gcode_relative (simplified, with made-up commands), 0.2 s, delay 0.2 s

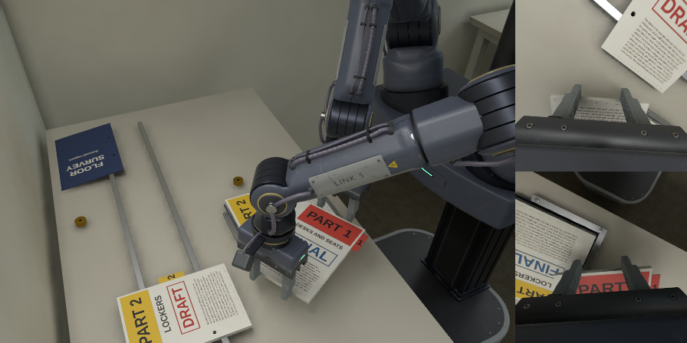R 389 46 823, -1 -1 -100, -48 88 0, 58. L 591 155 826, 2 1 -100, 47 -88 0, 58. Base. Camera 820 605 1510, -32 -69 -65, -91 42 0

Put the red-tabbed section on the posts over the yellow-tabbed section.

T1 G91 G1 X12.3 Y-28.3 Z0.3 A0.0 B0.0 C10.4 S57.4
T2 G91 G1 X-16.1 Y-1.5 Z0.2 A0.0 B-0.1 C10.2 S57.8
